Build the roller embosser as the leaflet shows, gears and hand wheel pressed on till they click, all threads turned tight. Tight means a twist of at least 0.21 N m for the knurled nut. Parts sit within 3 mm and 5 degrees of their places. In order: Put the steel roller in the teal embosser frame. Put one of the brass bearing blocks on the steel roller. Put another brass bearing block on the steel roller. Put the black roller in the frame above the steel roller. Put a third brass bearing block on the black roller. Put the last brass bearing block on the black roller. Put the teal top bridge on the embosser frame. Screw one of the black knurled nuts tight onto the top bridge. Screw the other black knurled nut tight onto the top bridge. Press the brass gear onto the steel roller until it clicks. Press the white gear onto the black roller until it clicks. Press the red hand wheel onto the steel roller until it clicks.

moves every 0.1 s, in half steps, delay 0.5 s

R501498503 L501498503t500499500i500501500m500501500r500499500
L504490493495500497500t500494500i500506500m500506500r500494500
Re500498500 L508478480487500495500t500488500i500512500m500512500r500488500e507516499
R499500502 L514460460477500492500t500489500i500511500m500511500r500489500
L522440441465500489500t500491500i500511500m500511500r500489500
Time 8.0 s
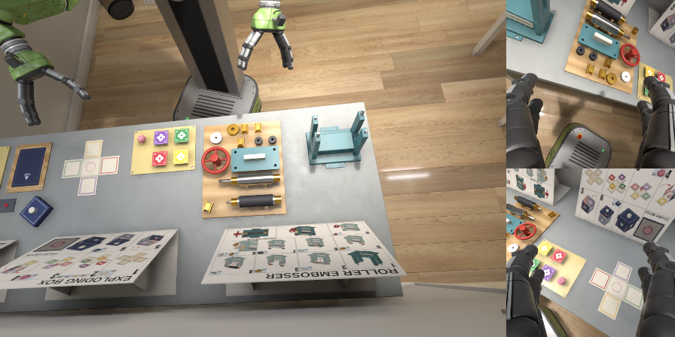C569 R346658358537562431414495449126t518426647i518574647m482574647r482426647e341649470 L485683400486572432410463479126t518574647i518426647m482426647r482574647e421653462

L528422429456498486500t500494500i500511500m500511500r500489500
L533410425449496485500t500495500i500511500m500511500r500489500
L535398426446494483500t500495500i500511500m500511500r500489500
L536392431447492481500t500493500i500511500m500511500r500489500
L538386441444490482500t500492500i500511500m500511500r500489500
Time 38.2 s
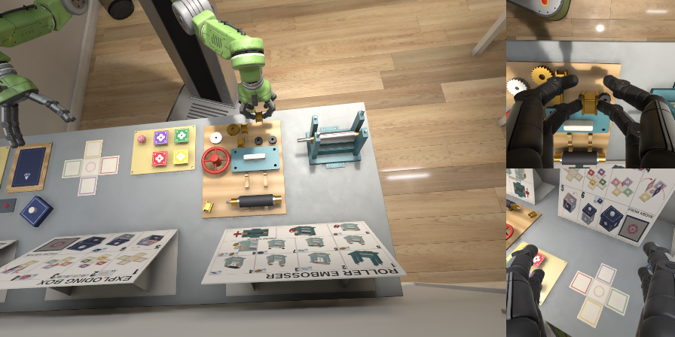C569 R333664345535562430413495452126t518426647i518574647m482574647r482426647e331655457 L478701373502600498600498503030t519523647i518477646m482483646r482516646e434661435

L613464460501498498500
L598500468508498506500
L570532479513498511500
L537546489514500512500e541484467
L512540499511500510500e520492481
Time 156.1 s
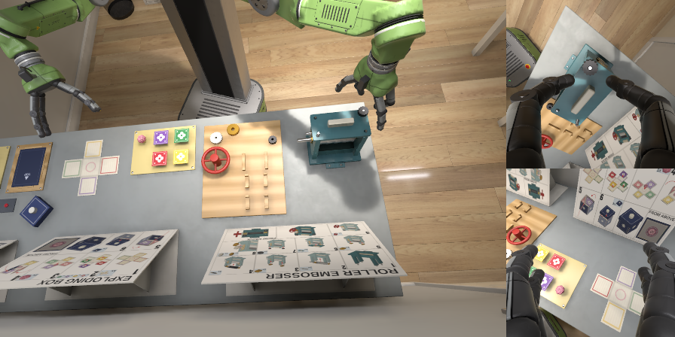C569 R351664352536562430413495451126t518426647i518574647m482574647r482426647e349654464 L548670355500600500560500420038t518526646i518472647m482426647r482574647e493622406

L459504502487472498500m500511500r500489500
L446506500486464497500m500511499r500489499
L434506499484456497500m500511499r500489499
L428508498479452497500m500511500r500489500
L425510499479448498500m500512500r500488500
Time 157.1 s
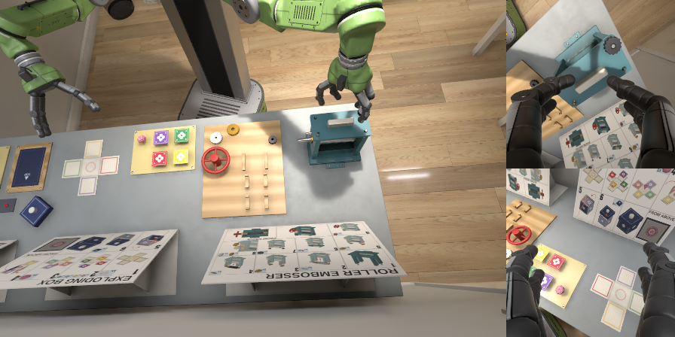C569 R351664352535562430413495451126t518426647i518574647m482574647r482426647e349654464 L534670354506599486584487447038t518527646i518473647m482447646r482553646e480636414

L427520513502446514500t500491498i500513497m500511498r500489498
L429522516507446517500t500499500i500501500m500501500r500499500
L432522520510446521500t500499500i500502500m500504500r500496500
Re500502500 L432524520510446521500t500505501i500494501m500500501r500500501e481486511
L432532520508448520500
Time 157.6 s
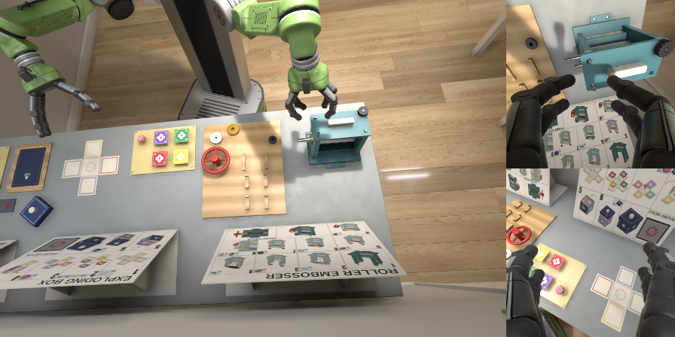C569 R351663352535562430413495451126t518426647i518574647m482574647r482426647e349654464 L514673353517596476598482495038t518527646i518473647m482465647r482535647e465650423

L434542521505450521500
L446574518497458514500e478536536
L462600513488470505500
L479604510482486500500
L493588505481496497500
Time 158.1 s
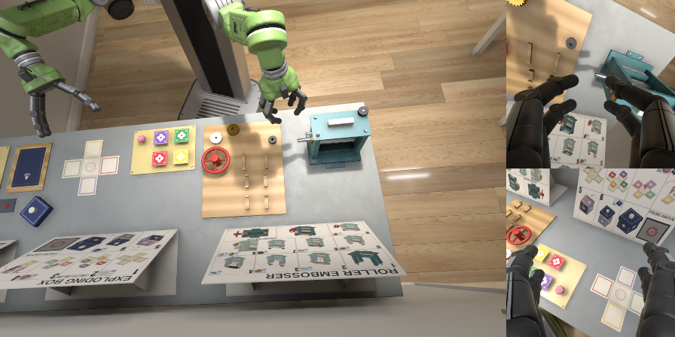C569 R351664352535562430413495451126t518426647i518574647m482574647r482426647e349654464 L498679357513598487592493538031t518524646i518477646m482473646r482527646e458651427

L498566504487500496500
L499544502488500496500
L500522500
hold
hold
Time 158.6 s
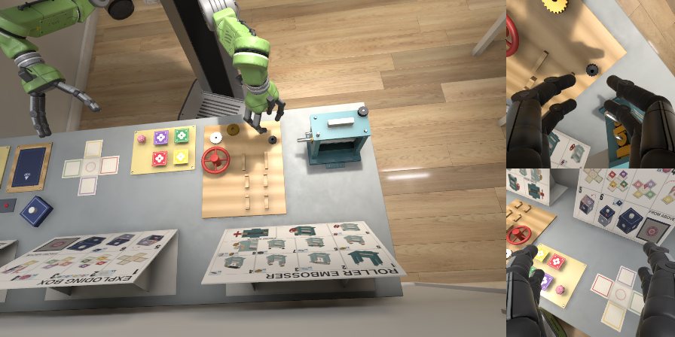C569 R351664352536562430413495451126t518426647i518574647m482574647r482426647e349655464 L484699361506599487573504568037t518527646i518474646m482473647r482527647e452662437

L501498503
hold
hold
hold
hold
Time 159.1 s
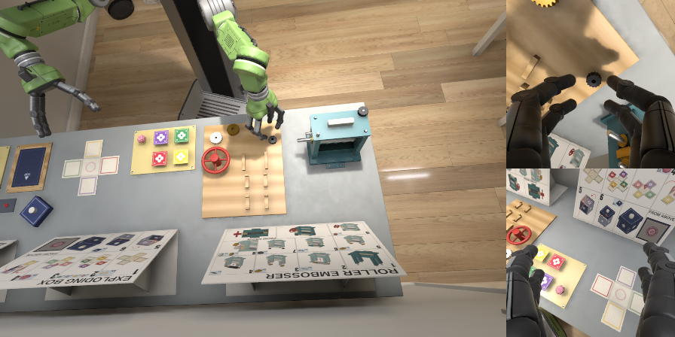C569 R351664352536562430413495451126t518426647i518574647m482574647r482426647e349655464 L483710361508597479573508568037t518527646i518474646m482473647r482527647e449668443

hold
L500500500
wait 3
L501506503506500501500
L502514501513500504500
L501524498522500509500
L501532498526500511500
L500538500522498509500
L501542503515498505500
